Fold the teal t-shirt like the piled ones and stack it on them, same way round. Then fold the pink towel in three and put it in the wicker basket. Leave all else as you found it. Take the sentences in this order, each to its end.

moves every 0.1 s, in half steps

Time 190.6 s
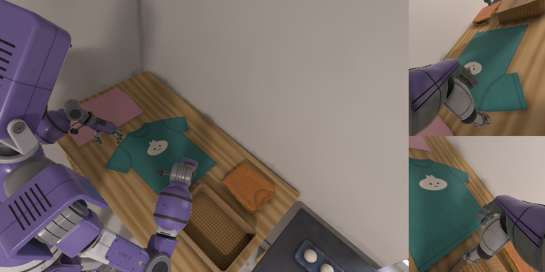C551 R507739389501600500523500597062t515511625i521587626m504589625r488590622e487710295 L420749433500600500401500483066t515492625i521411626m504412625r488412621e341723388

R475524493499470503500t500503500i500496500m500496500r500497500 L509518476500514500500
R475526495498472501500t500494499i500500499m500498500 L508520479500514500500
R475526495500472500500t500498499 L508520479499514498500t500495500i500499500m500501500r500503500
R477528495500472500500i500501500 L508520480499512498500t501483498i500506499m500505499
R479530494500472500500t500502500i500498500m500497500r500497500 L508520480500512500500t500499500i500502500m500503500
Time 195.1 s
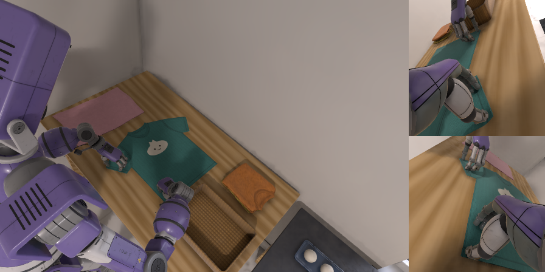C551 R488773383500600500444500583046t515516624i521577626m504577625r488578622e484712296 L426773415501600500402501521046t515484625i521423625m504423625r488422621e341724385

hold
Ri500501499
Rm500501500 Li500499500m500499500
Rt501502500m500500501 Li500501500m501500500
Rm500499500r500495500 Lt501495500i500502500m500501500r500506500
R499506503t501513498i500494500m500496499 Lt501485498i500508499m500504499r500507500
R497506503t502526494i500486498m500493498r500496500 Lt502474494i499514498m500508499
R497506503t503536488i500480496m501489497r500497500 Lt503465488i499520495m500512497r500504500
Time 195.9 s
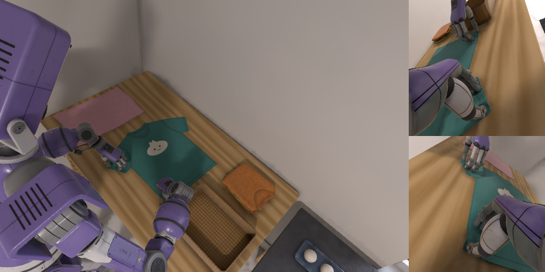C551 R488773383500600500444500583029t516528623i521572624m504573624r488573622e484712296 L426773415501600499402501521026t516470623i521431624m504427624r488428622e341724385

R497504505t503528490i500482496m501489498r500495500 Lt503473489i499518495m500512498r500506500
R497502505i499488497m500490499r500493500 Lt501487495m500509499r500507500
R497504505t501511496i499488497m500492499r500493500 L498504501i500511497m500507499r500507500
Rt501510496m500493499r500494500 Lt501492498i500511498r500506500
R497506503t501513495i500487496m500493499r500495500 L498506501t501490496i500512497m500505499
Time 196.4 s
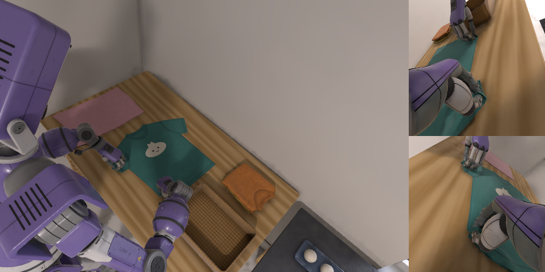C551 R487774384500600500444499583001t517546618i520561623m504562623r488564622e484713297 L426774415501600499402501521001t517455619i520439624m504439623r488437622e341724385

R497506505t501512495i500487496r500496500 Lt501490496m500505499r500504500
R497506505t502516493i500484495m500492498r500497500 Lt502484492i500516494m501507498
R497506503t502517492r500497500 Lr500503500
R497506503t502518491i499483494m501491497 Lt502482491i499517494m500507498
R495506504t502519491r500498500 Lt502481491i499518494m500507498r500502500
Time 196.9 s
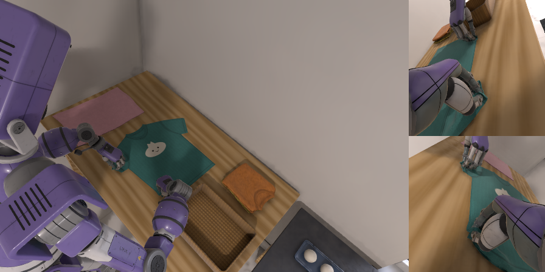C551 R487774386500600501444499583000t517546619i521560624m504560624r488559622e484713298 L426774415501600499402501521000t517455619i521440624m504441623r488441622e341724385

R496506506t502520490i499482493m500491497r500498500 L497506499t502480490i499518493m500508497r500502500
Rm500491497 Li499519493r500502500
R497506503 Lt502479489i499520492m500509497r500503500
R499506503t503521490i501481493r500499500 L500506500
Rm501491496 Lt502478489
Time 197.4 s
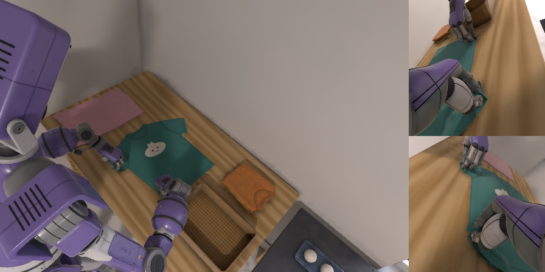C551 R486774386500600501444499583000t517546620i520561625m504559625r488557622e484713298 L426773415501600499402501521000t517455620i521440625m503443624r488444622e341724385

R498504501i500480492m500490496r500499500 Li499521492
Rt502522489m500489496r500498500 L497506499m501509496r500501499
Rt501522488 Lt502477488r500502499
Ri497479492r500498500 Lt502476487m501509496
Rt501522488m501493497 Lr500502500
Rt501523488 Lm501510496
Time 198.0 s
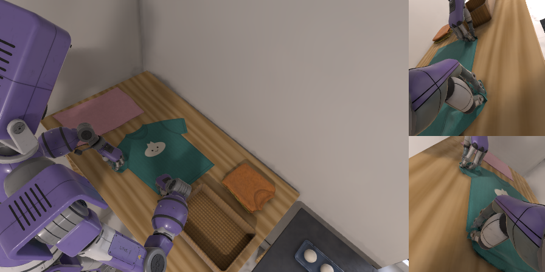C551 R486773387500600501444499583000t518546620i522560626m504555624r488554622e484713298 L426773415501600499402501521000t518455621i526442625m504443624r488447621e341724385

Ri498478491m501492497r500499500 Li494520491
Lt501475487
Rt501524487r500498500
R499506498m500491496 Li491516493r500501500
Ri494479491 Lt502475486i490516493
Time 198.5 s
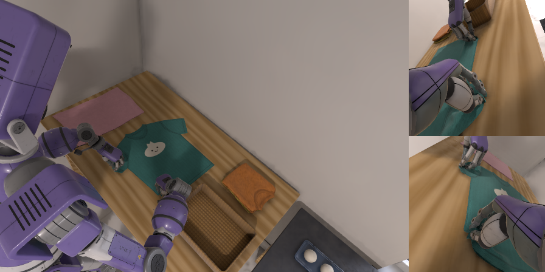C551 R486773387500600501444499583000t518547621i526559625m504554624r488552622e484713299 L426773415501600499402501521000t516454621i527444625m504444625r488448621e341724385

Rt501525486 Lm500510495
Li495520491
Ri495478491
Lt507476487m502512495
Rr500499500
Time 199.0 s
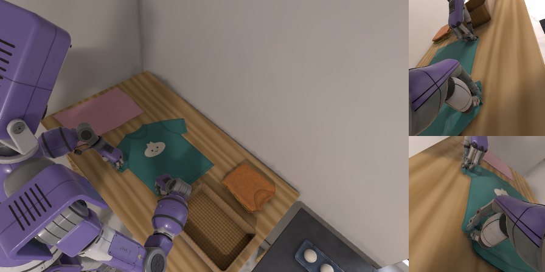C551 R486773387500600501444499583000t518547621i530555625m503554625r488552622e484713299 L426773415501600499402501521000t510454620i517443625m502442625r488449621e341724385

Rt502526486i489483492m501491495
Lt509475487
Ri493480491r500499500
Ri499477490 Li502521491
Rm503490495 Lr500501500
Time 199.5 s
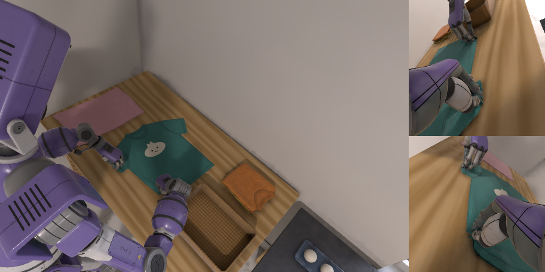C551 R486773387500600501444499583000t516548621i523559626m502555625r488551622e484713298 L426773415501600500402501521000t512454621i522444625m503442626r488449621e341724385

hold
Rm502489495 Lt507474486m501513494
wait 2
Lr500501500
hold
R499504498 L501500502
R499496498 L501488504
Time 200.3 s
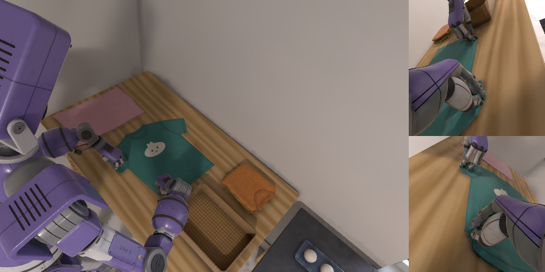C551 R486773387500600500444499583000t518548621i525559626m505555625r488550622e484713299 L426773415501600499402501521000t513453621i525446625m503442626r488450621e341724385

R500490500 L504476505501500502500
R503484503 L506468506m502514494
R503480503 L509468508
R503480503 L509468508
R504482505 L509466510i494519491
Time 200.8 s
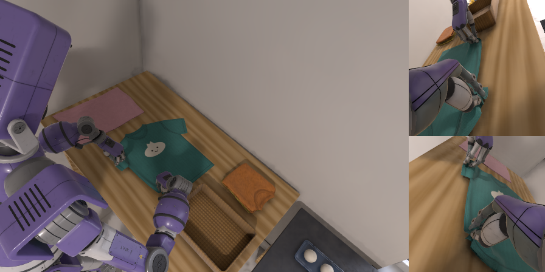C551 R487768387500600500444500583000t518548621i526559626m505555625r488550622e485712298 L428764417500600500402500521000t513453621i525446625m503442626r488450621e342724389

R504482505 L509466510501500502500
R504480505 L512466511
R506478506499500498500 L515464514t507473485
R509480508 L518462517e526502521
R509480510 L519462519r500501500e530502522
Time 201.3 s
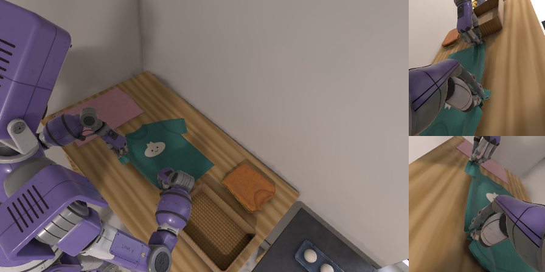C551 R489763389501600500444501583000t518548621i526559626m505555625r488550622e487711300 L432754421499600500402499521000t513453621i524446625m503442626r488450621e347724394

R512478511 L521460520
R513478513 L522460524
R513480515 L525464526
R515480514 L528464527
R517482513 L528466527
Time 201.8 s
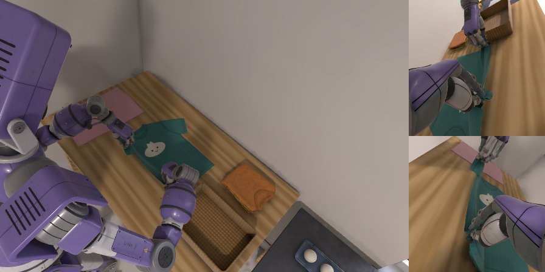C551 R492757393501600500444500583000t518548621i526559626m505555625r488550622e490709303 L439743428499600500402499521000t513453621i524446625m503442626r488451621e356723403

R517482513 L528470529
R515484514 L526476529
R513484515 L526478527
R513486513 L525480526
R513488513 L525482526
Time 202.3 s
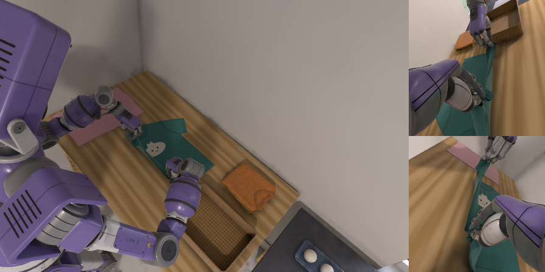C551 R496752397501600500444500583000t518548621i526559626m505555625r488550622e492707308 L446737436499600500402499521000t513453621i524446625m503442626r488451621e365720412

R513488513 L525484526
R513488513 L525486526
R514490512 L522488524
R512492511 L522490522e529492512
R510492512 L522492522
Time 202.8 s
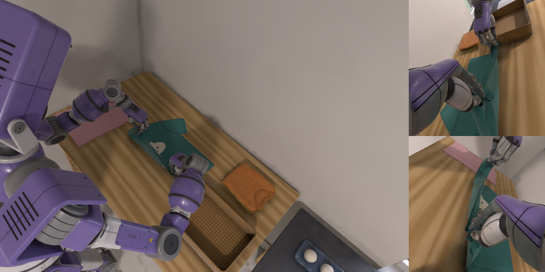C551 R500749400501600500444500583000t518548621i526559626m505555625r488550622e493705312 L453734442499600500402499521000t513453621i524446625m503442626r488451621e373717417

R510494512 L522492522
R509494508 L516494518
hold
hold
hold
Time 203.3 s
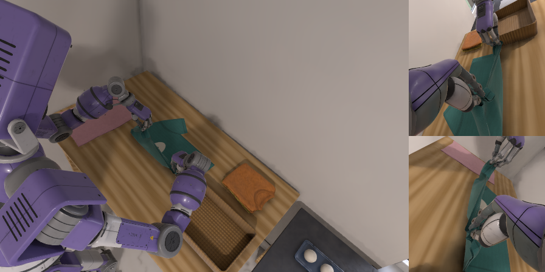C551 R501748401501600500444500583000t518548621i526559626m505555625r488550622e494705314 L456733445499600500402499521000t513453621i524446625m503442626r488451621e377715419

hold
hold
hold
hold
hold
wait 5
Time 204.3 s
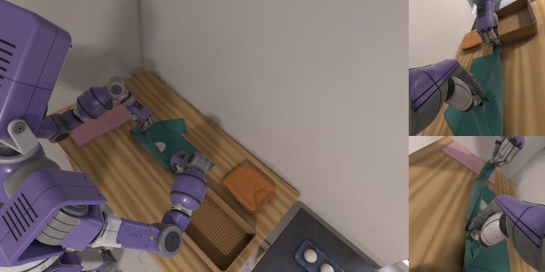C551 R501748401501600500444500583000t518548621i526559626m505555625r488550622e494705314 L456733445499600500402499521000t513453621i524446625m503442626r488451621e377715419

R503488503 L503486503
R504474505 L504474505
R504468505 L504468505
R506470504 L503470503
R506468504 L503468503
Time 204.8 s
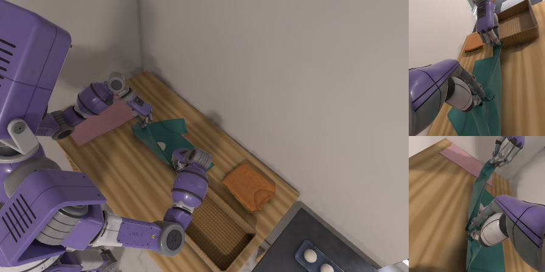C551 R502742402501600500444500583000t518548621i526559626m505555625r488550622e495703315 L456726446499600500402499521000t513453621i524446625m503442626r488451621e379713421

R503468503 L503466503
R503466503 L503464503
R503466503499500503500 L503466501
R501464504 L503464501
R501464502 L503464501
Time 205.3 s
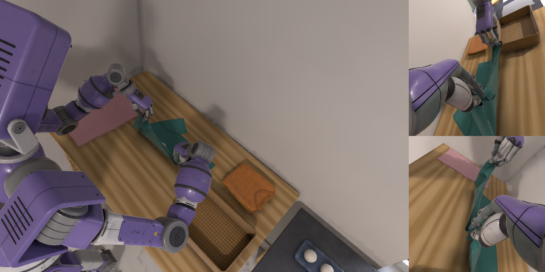C551 R503733403500600500444500583000t518548621i526559626m505555625r488550622e498699317 L457717447499600500402499521000t513453621i524446625m503442626r488451621e382709425

R501462502 L501462502499498498500e505482517
R501460502 L501460502e496476527
R500460500 L501458502e493468532
R500460500 L500456500e494466533
R500454500 L502454499e494464533
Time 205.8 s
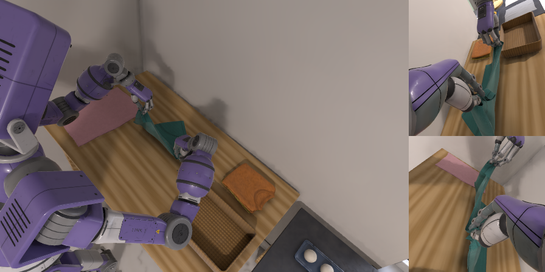C551 R503722404500600500444500583000t518548621i526559626m505555625r488550622e500695319 L457705447500600500402500520000t513453621i524446625m503442626r488451621e382702432

R500456500 L500456500e493464532
R499450498 L497452499e493460532
R494450496 L496450495e493460530
R494446494 L494446494e493456530
R493448492 L491446492e490454528
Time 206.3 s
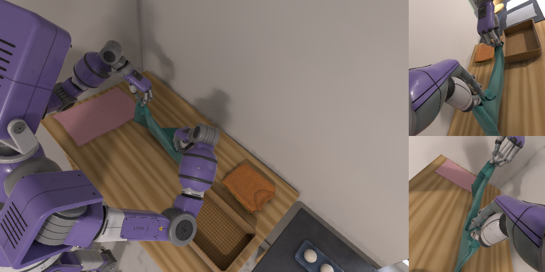C551 R502708403500600500444500583000t518548621i526559626m505555625r488550622e503691320 L457692446500600500402500520000t513453621i524446625m503442626r488451621e380691441

R491448490 L491446490e486450530
R487448487 L490446488e489454525
R487446487 L487446487e492456521
R487450485 L487448485e491458518
R484454484 L484452484e494464514
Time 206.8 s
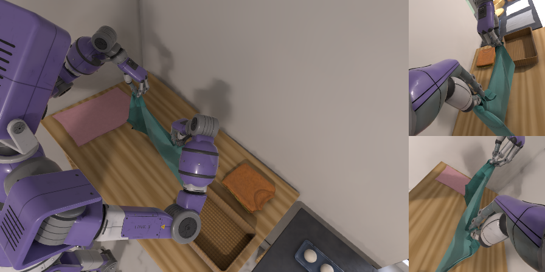C551 R499694399500600499444500583000t518548621i526559626m505555625r488550622e506685321 L454677443500600500402500520000t513453621i524446625m503442626r488451621e377679447

R485458486 L484456484e494466513
R484462484 L484460484e488464514
R484464484 L484462484e489466512
R484468482 L482468483e486470509
R481470481e510480486 L481470481e482470508
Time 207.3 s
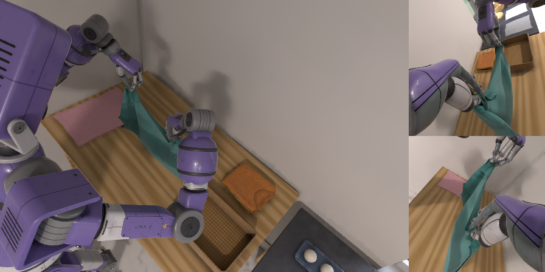C551 R495684395500600500444500583000t518548621i526559626m505555625r488550622e508682321 L449667438500600500402500520000t513453621i524446625m503442626r488451621e374670450

R478472478e514474477 L478470478e485474507
R478474476e510480480 L478472476e491482505
R477476474 L478474476e485476505
R477476474 L475476474e477470505
R475478474 L474478473e480476504
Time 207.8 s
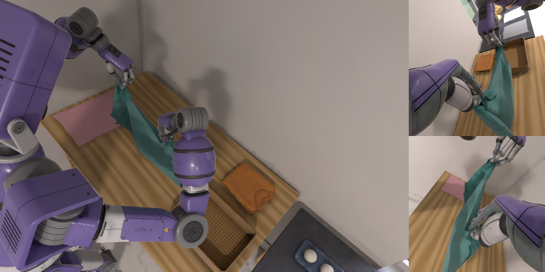C551 R488677388500600500444500583000t518548621i526559626m505555625r488550622e510677316 L443659432500600500402500520000t513453621i524446625m503442626r488451621e369663452

R475480474 L474480473
R474482473e508484480 L474482473
R474482473e510474472 L474482473
R474484473e507480477 L474484473
R475486474r500499500e503490484 L475486474e482480502
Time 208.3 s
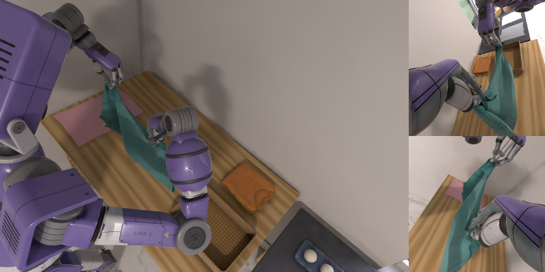C551 R481671381500600500444500583000t518548621i526559626m505555626r488550622e512673311 L436654424500600500402500520000t513453621i524446625m503442626r488451621e366659452

R475490474 L475488474e471474501
R475488474 L474486473e475476500
R475490474 L475490474
R477492474 L475492474
R477492474 L475492474
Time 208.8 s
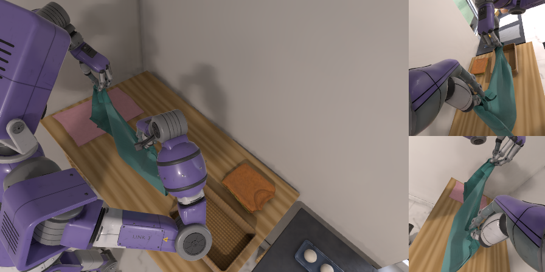C551 R474669374500600500444500583000t518548621i526559626m505555626r488549622e512671307 L429651417500600500402500520000t513453621i524446625m503442626r488451621e361654453

R478494476 L478492476
R487496485 L487496485
hold
L500500500
hold
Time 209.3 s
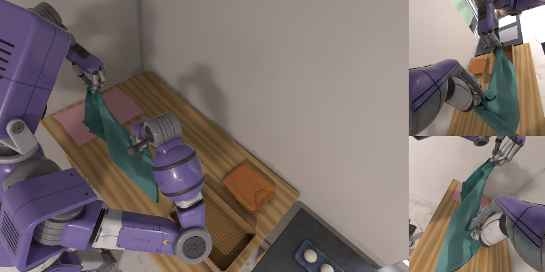C551 R471668370500600500444500583000t518548621i526559626m505555626r488549622e512670306 L426650414500600500402500520000t513453621i524446625m503442626r488451621e359653452

R498500501
hold
R500500500
hold
hold
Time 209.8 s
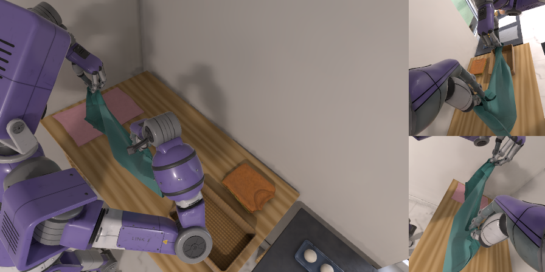C551 R471668371500600499444500583000t518548621i526559626m505555626r488549622e512670306 L426650414500600500402500520000t513453621i524446625m503442626r488451621e359653452

hold
hold
hold
hold
hold
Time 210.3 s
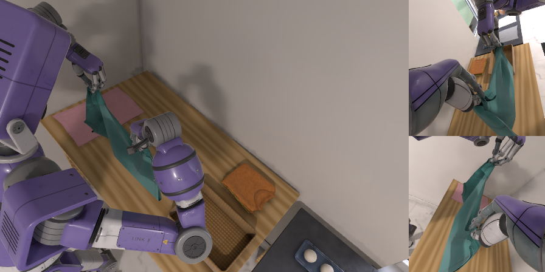C551 R471668370500600499444500583000t518548621i526559626m505555626r488549622e512670306 L426650414500600500402500520000t513453621i524446625m503442626r488451621e359653452

hold
hold
hold
hold
hold
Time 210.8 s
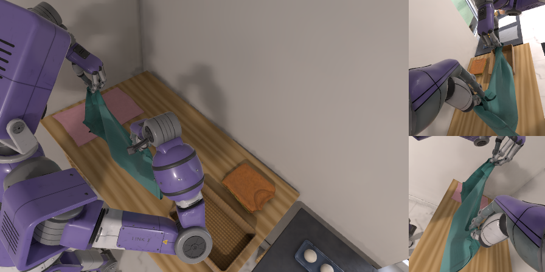C551 R471668370500600499444500583000t518548621i526559626m505555626r488549622e512670306 L426650414500600500402500520000t513453621i524446625m503442626r488451621e359653452

hold
hold
hold
hold
hold
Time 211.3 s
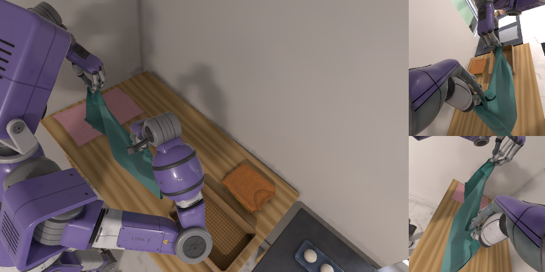C551 R471668370500600499444500583000t518548621i526559626m505555626r488549622e512670306 L426650414500600500402500520000t513453621i524446625m503442626r488451621e359653452

hold
hold
hold
hold
hold
